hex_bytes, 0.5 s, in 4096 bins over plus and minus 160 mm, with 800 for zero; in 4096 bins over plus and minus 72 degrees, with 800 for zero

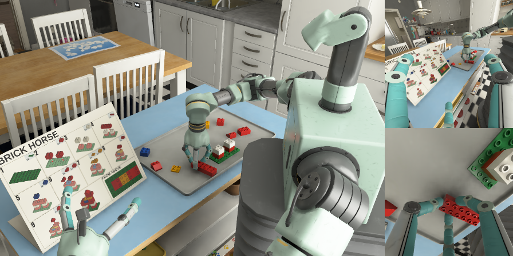R 25 823 1059, 0 100 0, 82 0 -58, 30, tips 0 -21 146, 21 11 146, -21 12 146. L -185 560 541, 7 14 99, 92 -38 -2, 142, tips 0 82 147, 71 -41 147, -71 -41 147. Base. Camera 1676, 1 54 84, 100 -1 0

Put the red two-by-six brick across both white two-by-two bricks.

9E78BE6178017FA47CE40800800800800800800800800800800800800800800800000800800800800800800800800800800800800
